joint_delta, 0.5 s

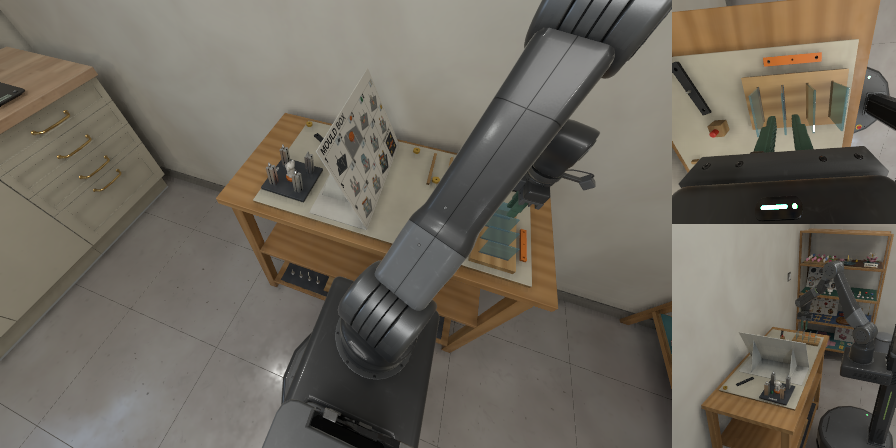R joints 23 45 85 0 50 66, 504 -261 125, 0 0 -100, -100 -1 0, 22. Torso joints 498. Base. Camera -101 24 728, 53 20 -82, 35 -94 0

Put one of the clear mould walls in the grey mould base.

R497499503499497503500 B500500500
